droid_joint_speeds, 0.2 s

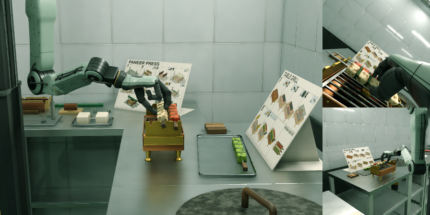R joints 45 -12 122 45 -60 -48, 502 -187 161, 48 -2 -88, 88 -2 48, 25, tips 19 34 149, 30 78 150, 8 78 150, -13 52 67. Torso joints 836. Base. Camera 422 -1759 529, 5 97 -23, 100 -6 -1

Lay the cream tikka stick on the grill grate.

[0.01, 0.00, -0.07, 0.03, 0.04, -0.06, 0.91, 0.000, 0.000, 0.000, 0.000, 0.000, 0.000, 0.000, 0.000, 0.000, 0.000, 0.000, 0.000, 0.000, 0.000, 0.000, 0.00]
